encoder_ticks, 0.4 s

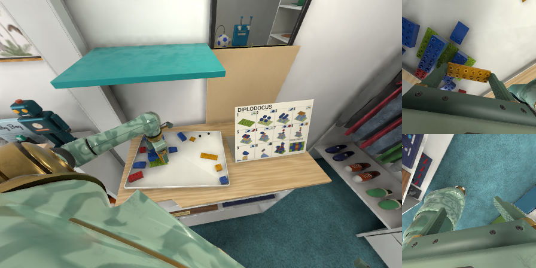R joints -15 -2 19 118 141 123 119, 246 -329 -4, 0 0 -100, 0 -100 0, 110. L joints 1 56 -10 110 89 -109 34, 342 411 89, 1 -1 -100, -39 -92 0, 95. Torso joints 410. Base. Head 31 47. Camera 111 41 647, 58 35 -73, 51 -86 0
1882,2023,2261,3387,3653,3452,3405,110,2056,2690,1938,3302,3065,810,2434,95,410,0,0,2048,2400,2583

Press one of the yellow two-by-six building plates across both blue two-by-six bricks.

1883,2023,2261,3387,3653,3452,3405,110,2118,2693,1937,3203,3082,808,2167,85,410,0,0,2048,2399,2583
